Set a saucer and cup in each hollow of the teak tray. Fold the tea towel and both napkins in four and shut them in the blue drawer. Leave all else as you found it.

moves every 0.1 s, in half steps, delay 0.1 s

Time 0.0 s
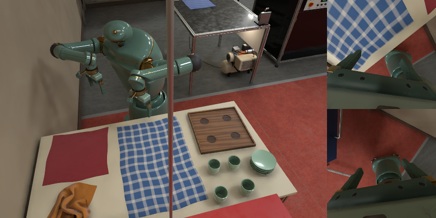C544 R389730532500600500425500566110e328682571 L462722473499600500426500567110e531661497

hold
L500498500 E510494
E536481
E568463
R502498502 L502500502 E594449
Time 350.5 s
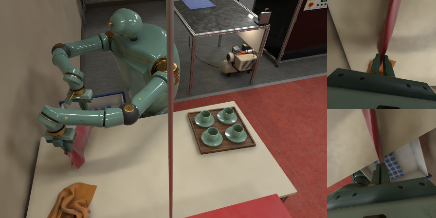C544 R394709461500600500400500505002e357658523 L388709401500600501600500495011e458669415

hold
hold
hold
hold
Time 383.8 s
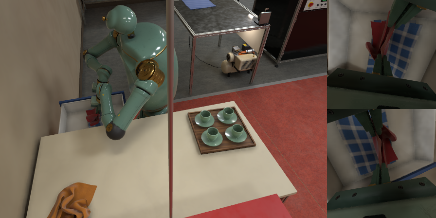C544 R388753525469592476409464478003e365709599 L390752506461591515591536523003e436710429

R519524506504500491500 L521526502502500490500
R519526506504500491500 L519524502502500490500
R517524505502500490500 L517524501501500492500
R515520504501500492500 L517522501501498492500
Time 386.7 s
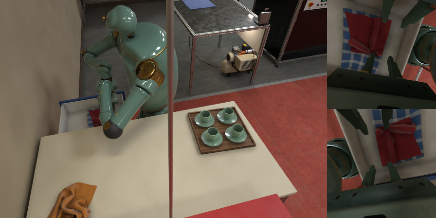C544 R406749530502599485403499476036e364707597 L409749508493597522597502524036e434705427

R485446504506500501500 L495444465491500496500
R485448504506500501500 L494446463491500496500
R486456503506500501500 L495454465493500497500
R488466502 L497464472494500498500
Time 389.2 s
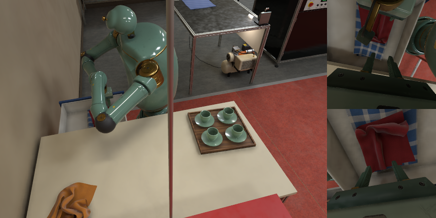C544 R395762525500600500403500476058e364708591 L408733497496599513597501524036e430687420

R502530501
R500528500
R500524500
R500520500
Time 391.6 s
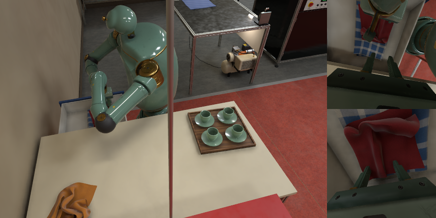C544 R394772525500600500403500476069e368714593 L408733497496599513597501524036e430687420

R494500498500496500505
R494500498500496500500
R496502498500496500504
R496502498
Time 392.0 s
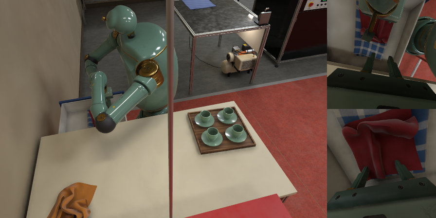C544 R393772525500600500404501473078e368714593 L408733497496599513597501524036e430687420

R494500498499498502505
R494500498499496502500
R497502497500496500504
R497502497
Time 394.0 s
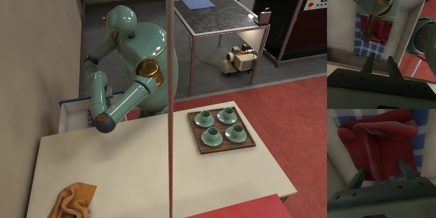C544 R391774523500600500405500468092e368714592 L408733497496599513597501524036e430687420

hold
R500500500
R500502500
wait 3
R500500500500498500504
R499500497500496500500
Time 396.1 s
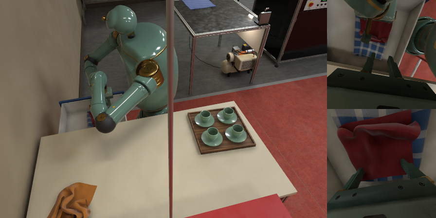C544 R390774522500600500407500463104e368714591 L408733497496599512597501525036e430687420

R500476500 L504494460491490496500
R502470501500500500497 L505494452487488494503
R501470498 L505492448487486494500
R498474495500502500480 L504492445489486495500e525480476
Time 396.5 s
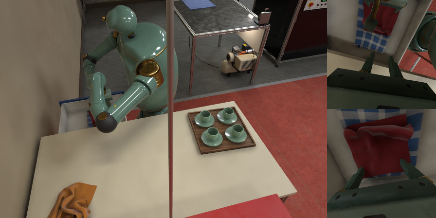C544 R390769522500600500407500462101e366712591 L408732488499600505595500532039e433683417

R496482489500508500500 L506492441493484497500e537488470
R492490488500514500481 L505492437496482498500
R491496485500514500500 L505492437498482499500
R491498485500514500492 L505492439500482500503
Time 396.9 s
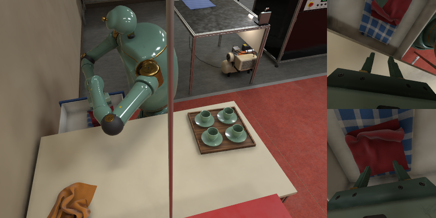C544 R388766520500600500405500469063e365709589 L409731475501600500590499544039e441679411

R494500484500512500500 L504492441500484500500
R497504481 L505492443500486500500
R499510482500502500500 L505492448498486499500
R502512481 L503494451498486499500
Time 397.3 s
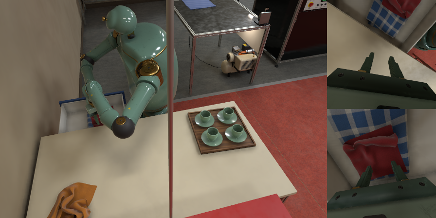C544 R387767516500600500403500475055e365709586 L410729462501600501584499554042e453677404

R502512479 L503494458499488502500
R504508476 L503496462499488502500
R507504475 L502496470500490500500
R507500475 L501496477500494500500
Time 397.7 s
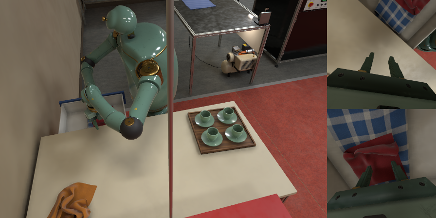C544 R388769511500600501403500475055e366711581 L410728453500600500579500562042e462675402

R507500475 L502496479498494499500
R507500475 L503496477498494499500
R507500475 L503496477500494500500
R507498473 L502496479500494500500
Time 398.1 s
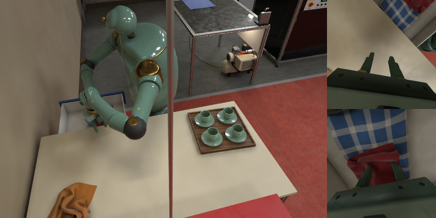C544 R389769506500600501403500475055e367711576 L411728448501600500576500565042e466675401

R507498473 L502496479500494500500
R507498475 L502496479500494500500
R507500475 L502498479500494500500
R507500475 L501498477500494500503
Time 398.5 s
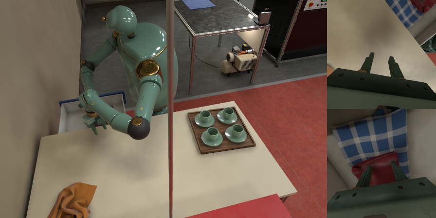C544 R390769500500600501403500475055e368711570 L411727444501600501573499568042e469674400

R507496475 L502496475500492500500
R505488478 L504496476500492500500
R505470489e498490488 L503496473500492500500
R502452501 L503494468500492500500
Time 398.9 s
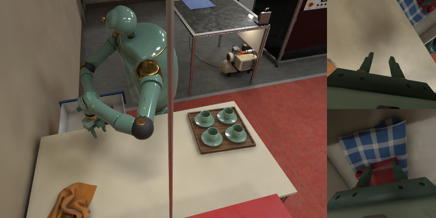C544 R392768495500600501403500475055e370710564 L411727438501600501569499572045e473673400

R499442506 L503494468497492501500
R498440510 L503496468497490501500
R496442520 L501496472500492500500
R493446532 L503496477500494500500
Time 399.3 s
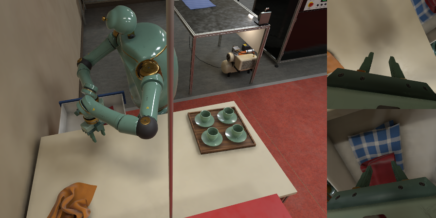C544 R391755497500600500403500475055e366704564 L412726431500600500564500577045e477672400

R493448541 L502496479500494500500
R494450545 L502496481500494500500
R492454544 L503496484500494500500
R492460540e483474534 L502498486
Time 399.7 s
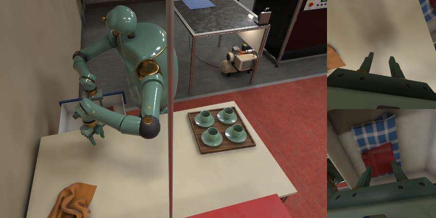C544 R390745505500600500403500475055e360696570 L412725427500600501561499579045e480672399

R495468533 L500498489500498500500
R497478523 L501498492500498500500
R499490513
hold
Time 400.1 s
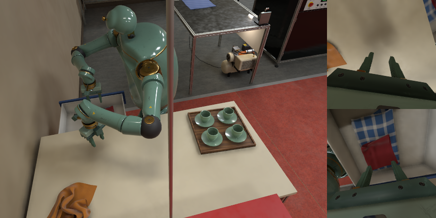C544 R388739511500600500403500475055e357691576 L412725425501600501559499581045e481672399

hold
R500498500
hold
hold
hold
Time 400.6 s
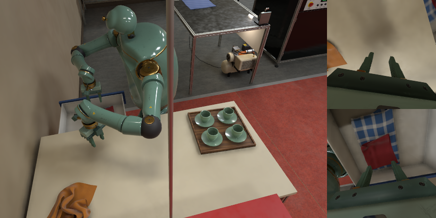C544 R388739511500600501403500475055e357690576 L412725424500600501559499581045e481672399

L499498502
hold
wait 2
R491494505 L500500485500496500500
R482488512498502499497 L500502465500490500500
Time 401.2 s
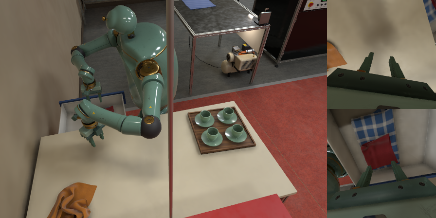C544 R388739511500600501403500475055e357690576 L412725425500600501559499581045e481672399

R471482516 L500502445500486500500
R463480519 L499502432499484502500
R461478520 L498502428497482501500
R462476523 L497502427498482499500
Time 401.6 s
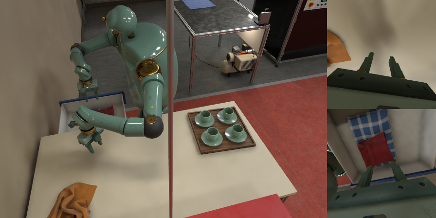C544 R382735514500600500403500476052e355688582 L411725414500600501552499586045e483671400

R460476522 L497500427500482500500
R460478522500500500497 L498500428499482502500
R463478521 L498502428497482501500
R463476521499500502497 L497502427497482501500
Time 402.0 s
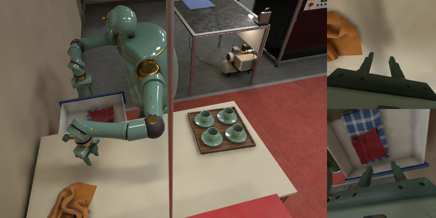C544 R375731518500600500403500476052e354684589 L411726400501600501541499591045e484672400

R460476522e500490526 L497502427499482502500
R460476522e501492524 L497502427499482502500
R463480519 L497502431497482501500
R469482517 L497500440498484499500
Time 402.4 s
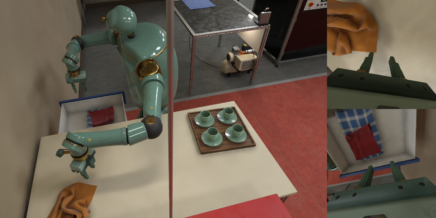C544 R365726523500600499403500476048e354682595 L410727382500600501527499596045e481672399

R477486514 L498500454498488499500
R483488510 L499500467497492501500
R491492507 L499498482
L500498496
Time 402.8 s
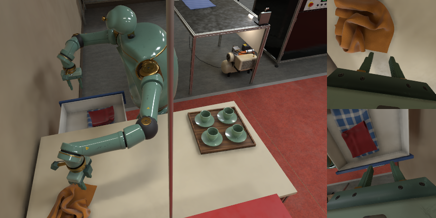C544 R359723526500600499403500476048e354680598 L410727371500600500518500598045e477673400

R502500501
L501500503500500500500
hold
L500498500
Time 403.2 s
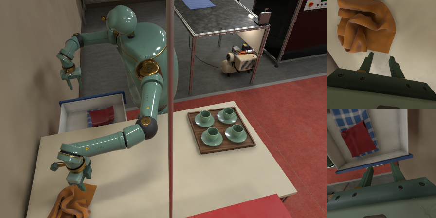C544 R359722526500600499403500476048e354679598 L410727370500600500517500599045e477673400

L500504500
L500518500
L498536499500502500500
L499548497
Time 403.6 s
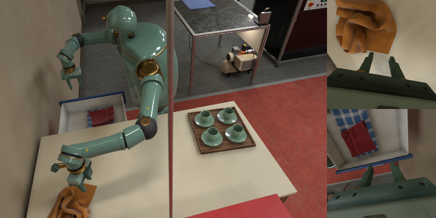C544 R359722526500600499403500476048e354679598 L409729370500600500517500599045e477673400

L499552497500502500500
L501548498
L500538500499502502500
L500526500
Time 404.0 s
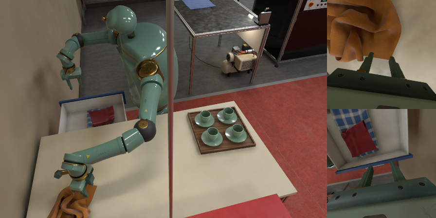C544 R359722526500600499403500476048e354679598 L409741370500600500519500598045e475677400

L500516500
L500510500500500500500
L502506501
hold
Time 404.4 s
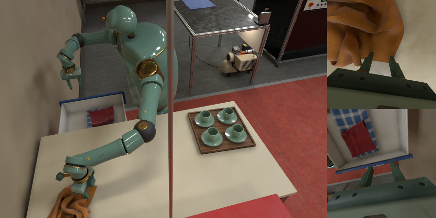C544 R359722526500600499403500476048e354679598 L409745370500600500519500598045e475679400

hold
hold
L500500500
L500502500
L499504502
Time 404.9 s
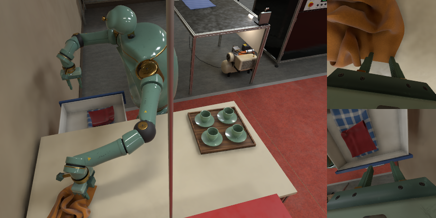C544 R359722526500600499403500476048e354679598 L409745370500600500519500598045e475679400

L500504500
L502506501
L502506501
L502506501
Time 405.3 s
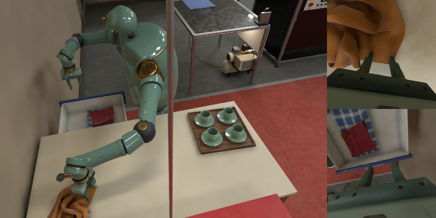C544 R359722526500600499403500476048e354679598 L409746370500600500519500598045e475680400

hold
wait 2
L502506501501500498492
hold
hold
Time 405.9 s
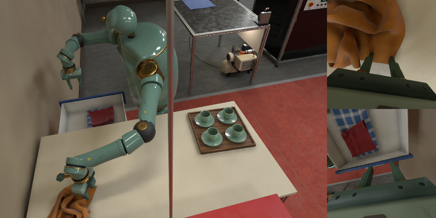C544 R359722526500600499403500476048e354679598 L409746370500600500519500598037e474680401

L502504501
L502504501502500501494
L502506501
hold
